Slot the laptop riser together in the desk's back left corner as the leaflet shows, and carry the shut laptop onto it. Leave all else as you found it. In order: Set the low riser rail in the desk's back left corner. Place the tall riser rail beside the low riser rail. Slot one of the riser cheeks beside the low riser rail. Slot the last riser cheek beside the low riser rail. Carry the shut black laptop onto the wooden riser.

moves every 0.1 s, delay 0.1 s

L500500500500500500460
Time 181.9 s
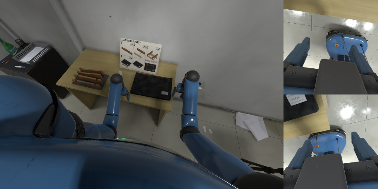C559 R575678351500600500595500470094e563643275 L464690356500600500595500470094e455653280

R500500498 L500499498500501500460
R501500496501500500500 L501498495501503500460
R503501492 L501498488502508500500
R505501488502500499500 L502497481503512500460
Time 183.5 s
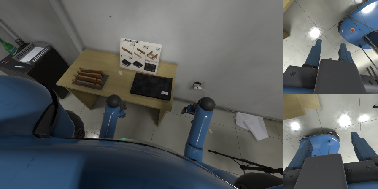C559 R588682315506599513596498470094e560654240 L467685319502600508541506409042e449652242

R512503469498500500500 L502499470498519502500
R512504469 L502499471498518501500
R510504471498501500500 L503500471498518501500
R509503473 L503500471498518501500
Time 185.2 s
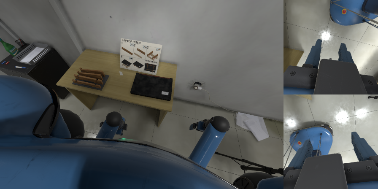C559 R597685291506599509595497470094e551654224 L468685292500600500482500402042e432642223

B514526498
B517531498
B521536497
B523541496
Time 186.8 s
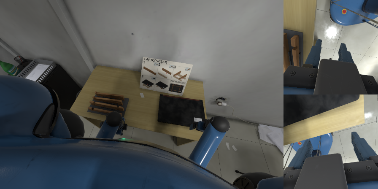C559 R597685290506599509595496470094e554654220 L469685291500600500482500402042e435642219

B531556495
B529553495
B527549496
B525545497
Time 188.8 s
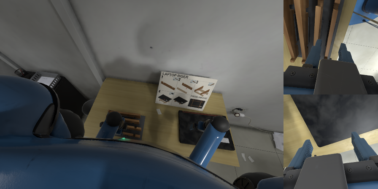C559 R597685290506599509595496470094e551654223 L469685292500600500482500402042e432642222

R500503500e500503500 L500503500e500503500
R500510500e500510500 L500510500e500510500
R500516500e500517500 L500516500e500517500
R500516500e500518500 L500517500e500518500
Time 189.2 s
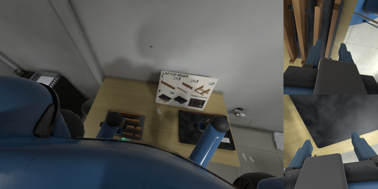C559 R597686290506599509595497470094e551653223 L469686292500600500482500402042e432641223

R500511500e500513500 L500511500e500513500
L500504500
hold
hold
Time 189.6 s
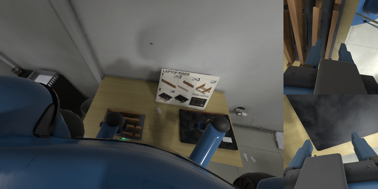C559 R597685290506599509595497470094e551654223 L469685292500600500482500402042e432642223

hold
L497505500
L495511500
L491520500
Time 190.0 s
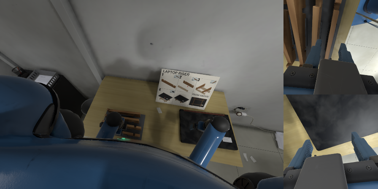C559 R597685290506599509595497470094e551654223 L468687292500600500482500402042e432642222

L487528501
L487530501
L490529501
L493525501
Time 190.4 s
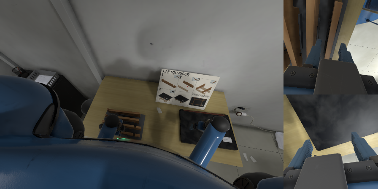C559 R597685290506599509595497470094e551654223 L463699292500600499482499402042e438640217

L495521501
L497517500
L499512500
L500506500
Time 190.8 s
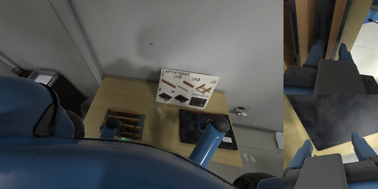C559 R597685290506599509595497470094e551654223 L461708292500600500482500402042e441640216

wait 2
L500499500500500500460
L500499500500500500460
L500500500500500500460
L500500500500500500460
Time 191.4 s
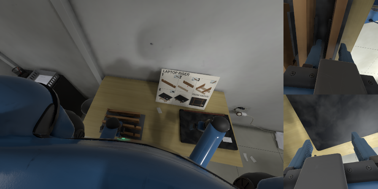C559 R597685290506599509595497470094e551654223 L461708292500600500482500402040e441640216

hold
hold
hold
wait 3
L500493500
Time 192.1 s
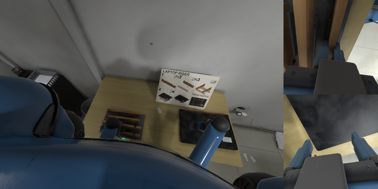C559 R597685290506599509595497470094e551654223 L461709292500600500482500402015e441640216

L500486500
R500500500 L500478500
L500471500
L500463500
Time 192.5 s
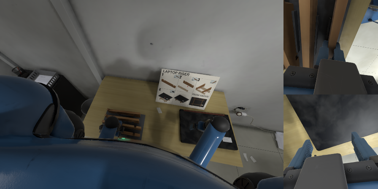C559 R597685290506599509595497470094e551654223 L461703292500600500482500402015e441640215

L499460503
L497467517501500500500
L495478534502500500500
L493489547503500499500
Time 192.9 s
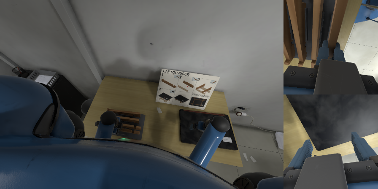C559 R597685290506599509595497470094e551654224 L461687296500600501482501402015e444642218

L492497554504500499500
L492500555505500500500
L492500554505500500500
L491499554505500499500
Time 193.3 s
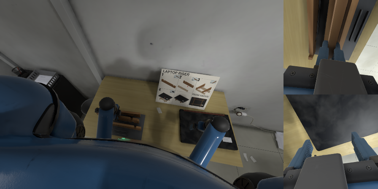C559 R597685290506599509595497470094e551654223 L458685317501600506482506402015e452651238

L491499554504500499500
L492499554
L492500554
L492501553499500501500
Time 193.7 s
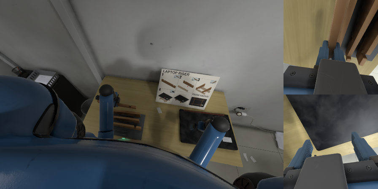C559 R597685290506599509595497470094e551654223 L454685342503599511482511402015e454654261

L492504551497500501500
L493517543496500501500
L494531533496500501500
L496539518496500501500
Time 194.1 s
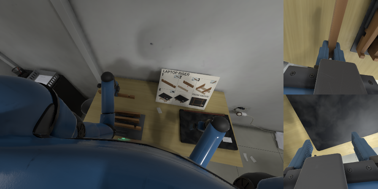C559 R597685290506599509595497470094e551654223 L451688364502600506482506402015e453652283

L498541505496500501500
L500532498
L501519498499500500500
L501509498
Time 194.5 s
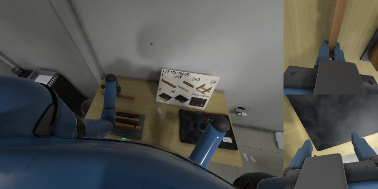C559 R597685290506599509595497470094e551654223 L450705368500600500482500402015e453651288

hold
hold
hold
L500503500500500501500
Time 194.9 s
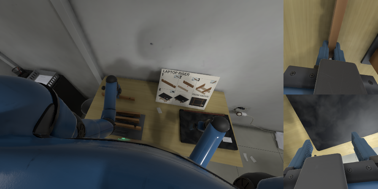C559 R597685290506599509595497470094e551654223 L450707368501600500482500402015e453651288

L500507500
L500508500
L500507500
L500504500
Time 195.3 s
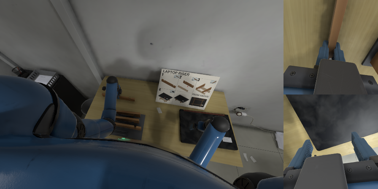C559 R597685290506599509595497470094e551654223 L450710368500600500482500402015e453651288

hold
hold
L500502499500500500527
hold
hold
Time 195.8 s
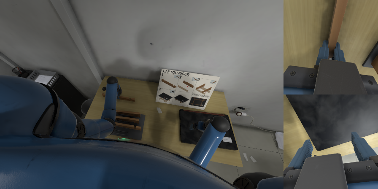C559 R597685290506599509595497470094e551654223 L450711368500600500482500402015e453651289

L500501500
hold
hold
L500496500
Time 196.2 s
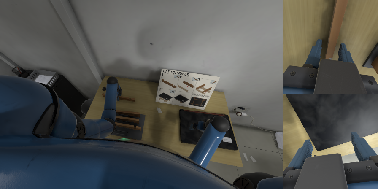C559 R597685290506599509595497470094e551654223 L450711368500600500482500402042e453651288

L500490500501500500500
L500481500502500500500
L500469501504500499500
L500461501505500499500
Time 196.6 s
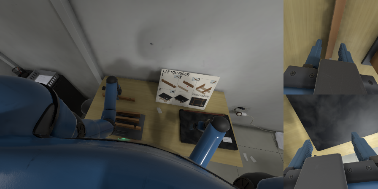C559 R597685290506599509595497470094e551654223 L450707368500600501482501402042e453651288

L501458499504500499500
L504462490504500499500
L508470477503500500500
L512481464502500500500
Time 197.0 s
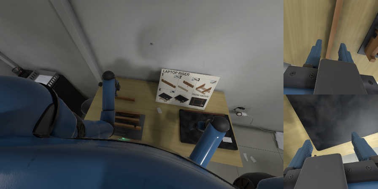C559 R597685290506599509595497470094e551654223 L451689367502600509482509402042e453652285

L515492454
L517500449
L517502448
L516502449
